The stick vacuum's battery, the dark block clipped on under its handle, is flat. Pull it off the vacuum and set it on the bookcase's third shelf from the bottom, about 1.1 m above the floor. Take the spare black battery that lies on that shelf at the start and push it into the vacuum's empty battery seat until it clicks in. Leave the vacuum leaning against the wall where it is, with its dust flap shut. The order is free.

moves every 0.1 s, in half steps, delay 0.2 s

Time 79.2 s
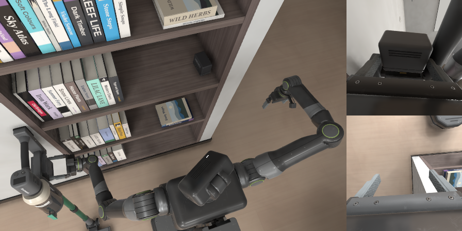C565 R651806413500600500405500469110e671738344 L350842329407471476530482406104e435845278

hold
L525500504
L553500514498500504500
L570494523497500508500
L579480528495502512500
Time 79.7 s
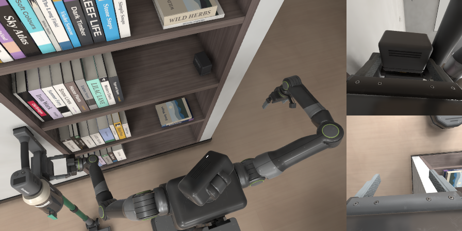C565 R650806413500600500405500469110e671738344 L354842330407471476530482406104e438847278

L592464536491504519500
L601448541483506529500
L608436545476508536500
L609430547472510541500
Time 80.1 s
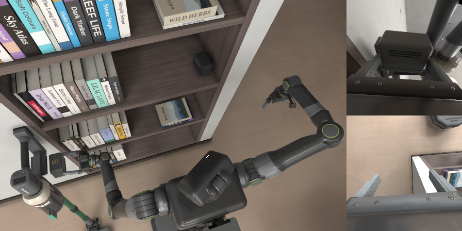C565 R651806413500600500405500469110e671738344 L373837337411460480530480407104e450853280

L607428547471510545500
L605426548469510547500
L602428548469510547500
L602430548471510548500
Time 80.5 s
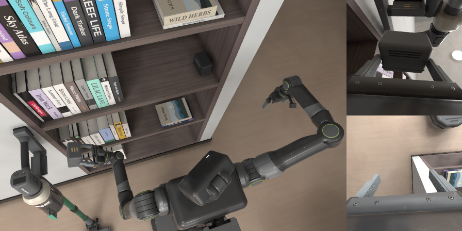C565 R651806413500600500405500469110e671738344 L397822348427431497531471410104e461858279

L602432548472508550500
L601436546472508550500
L601438549473508551500
L600440548475506550500
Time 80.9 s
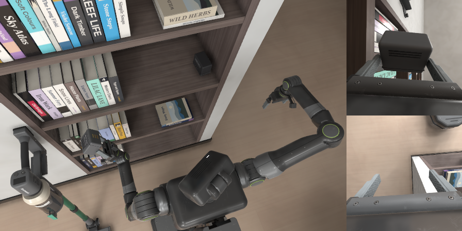C565 R651806413500600500405500469110e671738344 L421807358457412518538464415104e466859278

L600442548476506551500
L600444548477506553500
L600446548477504553500
L598448549479500551500
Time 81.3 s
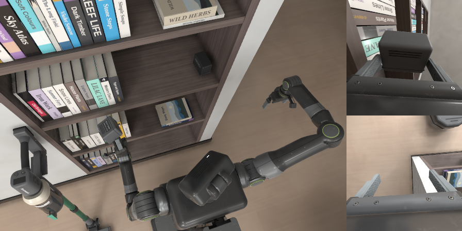C565 R651806413500600500405500469110e671738344 L443795369494407537548465419104e466859280

L597448550480498553500
L589450551482494551500
L578454551486490547500
L570458547491488543500
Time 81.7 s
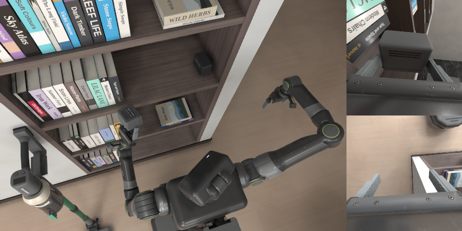C565 R651806413500600500405500469110e671738344 L466784380529419551561475425104e463857288

L560460546491486541500
L554462548492486539500
L547468555492484536500
L543470563488484535500
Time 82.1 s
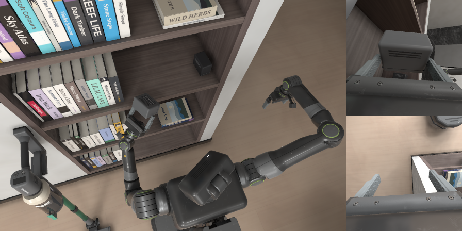C565 R651806413500600500405500469110e671738344 L481776391548437561574492433104e463854302

L539476576481484533500
L534486591473482530500
L523496609465480524500
L512504621458480519500
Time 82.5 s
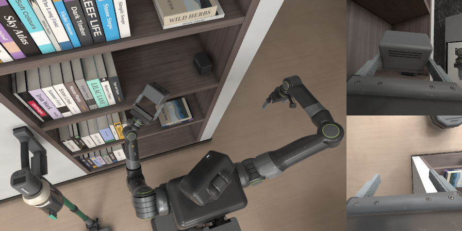C565 R651806413500600500405500469110e671738344 L491771407554459573582507443104e467847321

L501514626454480517500
L492520626453478513500
L482522621454478509500
L476524613457480509500
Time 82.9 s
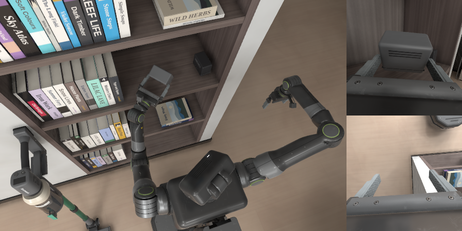C565 R651806414500600500405500469110e671738344 L493775439543500590590503457104e471832342

L472526598464484508500
L472522582476488506500
L475516565486490505500
L479512548494492503500
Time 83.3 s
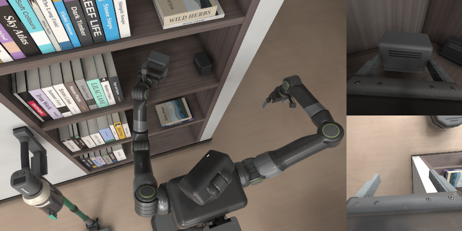C565 R651806414500600500405500469110e671739343 L489781460532527591594499467104e471814355

L490510533
L498512521501498501500
L501516510
L500516503
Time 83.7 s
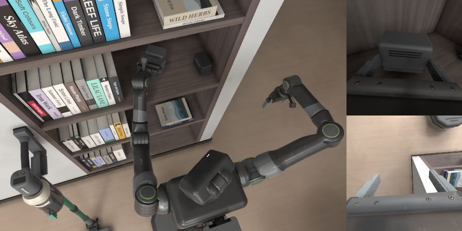C565 R651806414500600500405500469110e671739343 L486785470527533591596500471104e471807359

L499508499
L499502496
hold
hold
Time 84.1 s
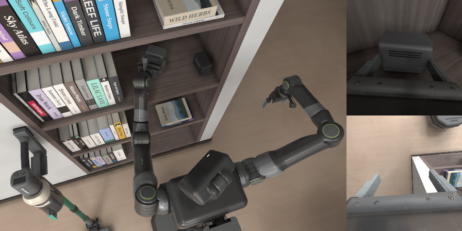C565 R651806414500600500405500469110e671739343 L486788472527532591596501472104e472808358

L500498497499500499510
L500496497
L500494497
hold
hold
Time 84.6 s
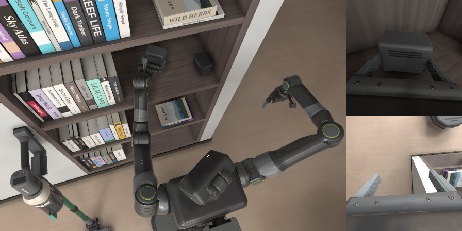C565 R651806414500600500405500469110e671739343 L486788472526532591596500472104e472808359

hold
hold
hold
hold
hold
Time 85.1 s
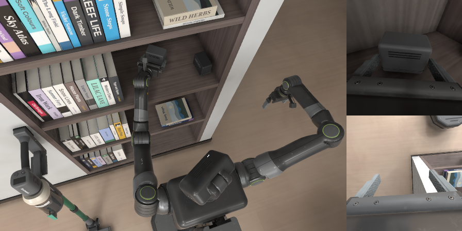C565 R651806414500600500405500469110e671739343 L486788472527532591596500472110e472808359

hold
L496500496
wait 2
L499498496
hold
L499498493
L497494473500502500500
